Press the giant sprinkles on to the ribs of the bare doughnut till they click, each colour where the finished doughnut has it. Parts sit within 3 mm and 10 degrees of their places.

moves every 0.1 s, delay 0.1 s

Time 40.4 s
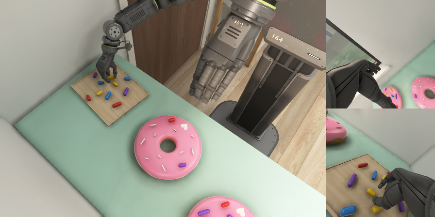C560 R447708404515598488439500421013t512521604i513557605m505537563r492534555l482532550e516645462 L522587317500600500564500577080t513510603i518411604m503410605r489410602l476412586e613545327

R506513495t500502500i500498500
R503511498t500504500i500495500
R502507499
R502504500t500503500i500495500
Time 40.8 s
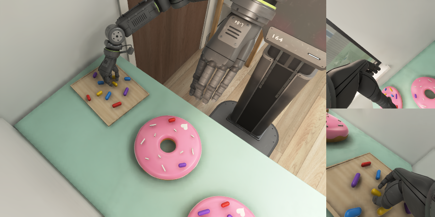C560 R448712402515598488439500421008t512525604i513553605m505537563r492534555l482532550e516647461 L522587317500600500564500577080t513510603i518411604m503410605r489410602l476412586e613545327

Rt500503500i500495500
Ri500495500
Rt500503500i501495500
Rt500502500i500497499
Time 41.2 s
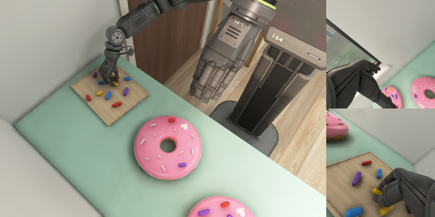C560 R448713402515598488439500421004t512526604i513549606m505537563r492534555l482532550e516647460 L522587317500600500564500577080t513510603i518411604m503410605r489410602l476412586e613545327

Rt501507498i501493497m500500498r500500499l501501499
Rt501511496i502489495m500500497r500500497l501500498
Rt501511496l501500498
R501497500t501512496i502489496m500500497l501500498
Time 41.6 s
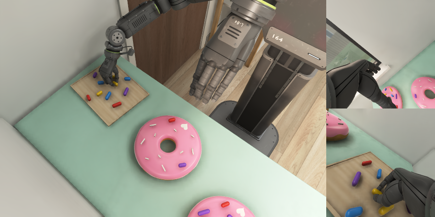C560 R448713402515598488439500421003t512527604i513548605m505537560r492534553l482533548e516647460 L522587317500600500564500577080t513510603i518411604m503410605r489410602l476412586e613545327

R501487500r500500498l500500498
R502475500m500500497r500500498l500500498
R509458495r500500498l500500498
R518446487
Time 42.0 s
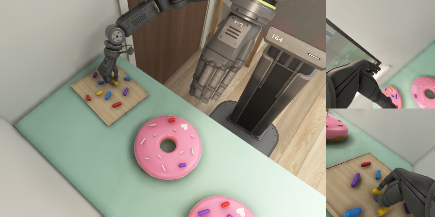C560 R448709402515598488439500421003t512527604i514548605m505537557r492534551l482533546e516643463 L522587317500600500564500577080t513510603i518411604m503410605r489410602l476412586e613545327

R534451473t502511497m500500498r500500498l500501498e497463523
R548464462e497469517
R557480453
R562490450m500500498r499501499l500501499
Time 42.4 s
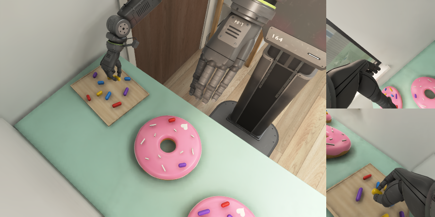C560 R460694392514598489439500421003t513527604i514548605m505537555r492534549l482534544e515633470 L522587317500600500564500577080t513510603i518411604m503410605r489410602l476412586e613545327

R564495449
R564498448
R564498448
R564498448m500501499r500501499
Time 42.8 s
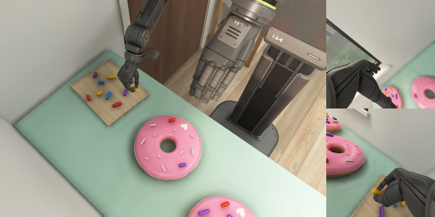C560 R477694378515598489439501421003t513527604i514548605m506537554r491534548l482535544e516638467 L522587317500600500564500577080t513510603i518411604m503410605r489410602l476412586e613545327

R563498448
R563498448
R563498448
R563498448
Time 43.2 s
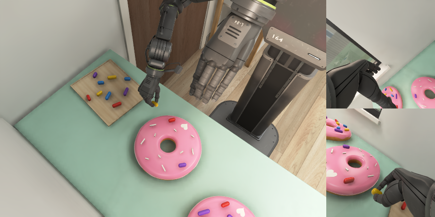C560 R500694359515598489439501421003t513527604i514548605m506538553r491535547l482535543e519653457 L522587317500600500564500577080t513510603i518411604m503410605r489410602l476412586e613545327

R563499448
R561500449499500500500
R554503456
R543506465
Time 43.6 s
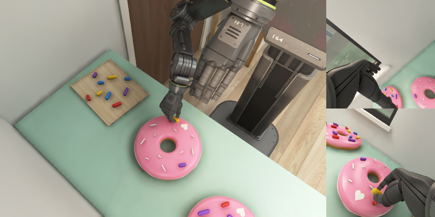C560 R516694345515598489439500421003t513527604i514548605m506538553r491535547l482535543e525667441 L522587317500600500564500577080t513510603i518411604m503410605r489410602l476412586e613545327

R529507478
R516506488
hold
hold
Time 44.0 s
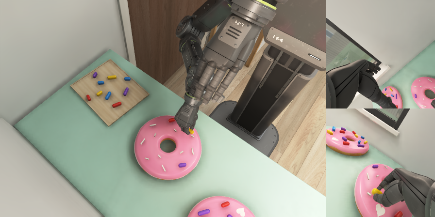C560 R525696338515598488439500421003t513527604i514548605m506538553r491535547l482535543e529671435 L522587317500600500564500577080t513510603i518411604m503410605r489410602l476412586e613545327

hold
hold
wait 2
R505504498500503500500
R508508496500505500500
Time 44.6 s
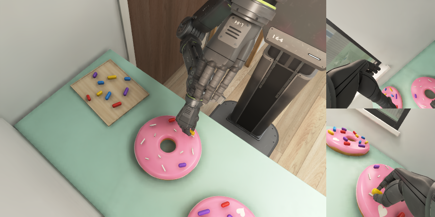C560 R525697337515598488439500421003t513527604i514548605m506538553r491535547l482535543e530672435 L522587317500600500564500577080t513510603i518411604m503410605r489410602l476412586e613545327

R509510496
R506510498500503501500
R504508499
R502507500
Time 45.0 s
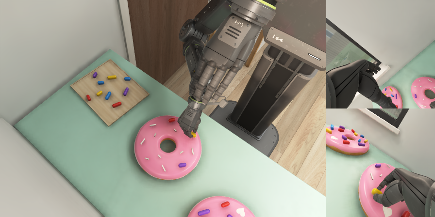C560 R527700336514598487435500424003t513527604i514548605m506538553r491535547l482535543e533673434 L522587317500600500564500577080t513510603i518411604m503410605r489410602l476412586e613545327

hold
hold
hold
hold
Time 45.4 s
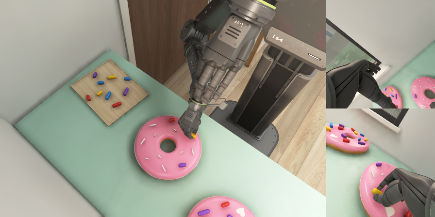C560 R527701336514598487435500424003t513527604i514548605m506538553r491535547l482535543e533674434 L522587317500600500564500577080t513510603i518411604m503410605r489410602l476412586e613545327

hold
R501502500t503517494i503483493r500501500
R501505500t504522491i504479490
R501507500
